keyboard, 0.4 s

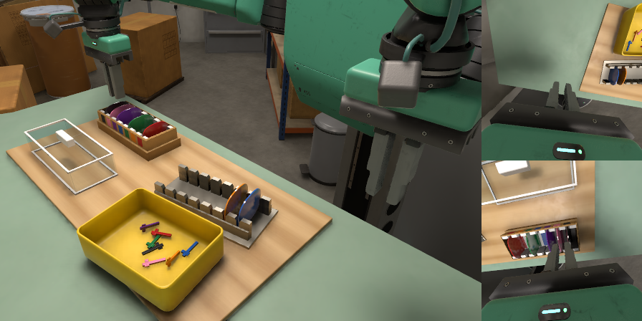R -267 307 725, 2 100 -3, -73 4 69, 12. L 154 230 297, 1 100 0, -73 1 68, 12. Camera 1267, 0 56 83, 100 0 0

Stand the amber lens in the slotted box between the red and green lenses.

R> d57 f1 s65 q3 j1
